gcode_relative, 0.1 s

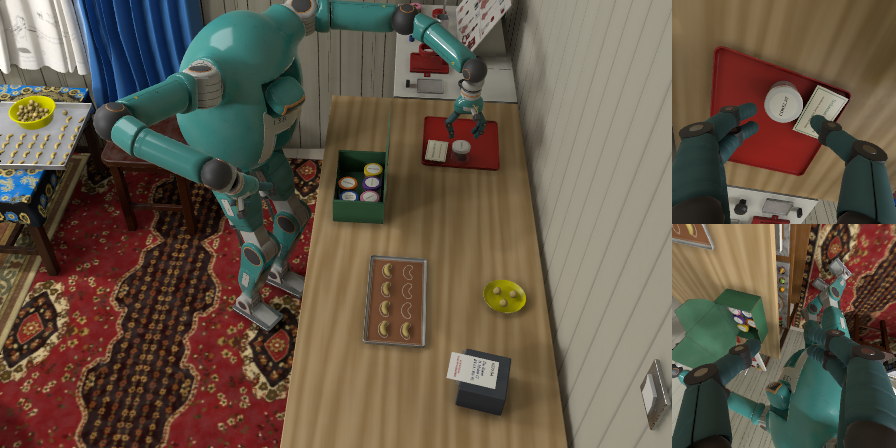R 335 -381 253, -3 61 -79, -79 -50 -35, 52, tips 0 -35 146, 12 34 147, -12 34 147. L 594 318 110, -2 1 -100, -74 -67 1, 58, tips 0 38 146, 12 -37 147, -12 -37 147. Base. Camera 1277 -1428 1573, -39 58 -71, 83 55 0

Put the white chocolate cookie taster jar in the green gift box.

T1 G91 G1 X0.0 Y0.0 Z0.0 A0.0 B0.0 C0.0 S52.2
T2 G91 G1 X1.0 Y0.7 Z-8.9 A0.0 B0.0 C0.0 S67.0
T2 M100 (thumb) 0.0 6.8 0.0
T2 M100 (index) 0.0 -6.0 0.0
T2 M100 (middle) 0.0 -7.0 0.0
